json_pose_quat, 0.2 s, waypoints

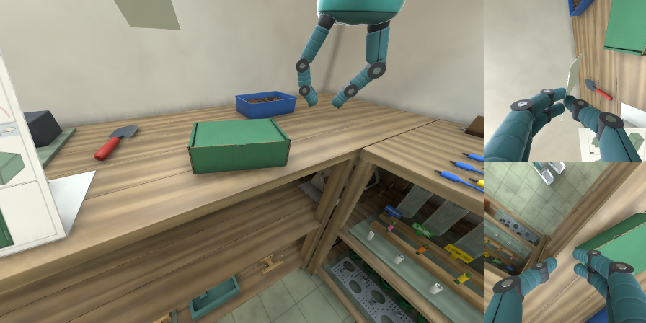R 399 -255 190, 9 0 -100, 65 76 6, 22, tips 0 -20 145, 12 18 147, -12 19 147. L 459 1 345, 92 0 -39, -38 15 -91, 0, tips 0 6 145, 12 -6 147, -12 -8 146. Base. Head -21 34. Camera 190 -32 250, 77 -30 -56, -36 -93 0
{"right": {"position": [0.399, -0.255, 0.190], "rotation": [0.040, 0.346, 0.937, 0.017], "gripper": 0.022, "thumb": [0.000, -0.020, 0.145], "index": [0.012, 0.018, 0.147], "middle": [-0.012, 0.019, 0.147]}, "left": {"position": [0.459, 0.001, 0.345], "rotation": [0.420, -0.542, 0.631, -0.361], "gripper": 0.000, "thumb": [0.000, 0.006, 0.145], "index": [0.012, -0.006, 0.147], "middle": [-0.012, -0.008, 0.146]}, "base": [0.000, 0.000, 0.000], "head": [-0.370, 0.597]}

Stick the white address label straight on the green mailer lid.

{"right": {"rotation": [0.043, 0.343, 0.938, 0.018], "thumb": [0.000, -0.020, 0.146], "index": [0.012, 0.019, 0.147]}, "left": {"position": [0.460, 0.001, 0.345], "thumb": [0.000, -0.003, 0.141], "index": [0.012, 0.003, 0.143], "middle": [-0.012, 0.000, 0.142]}, "base": [0.005, -0.033, 0.029], "head": [-0.366, 0.596]}
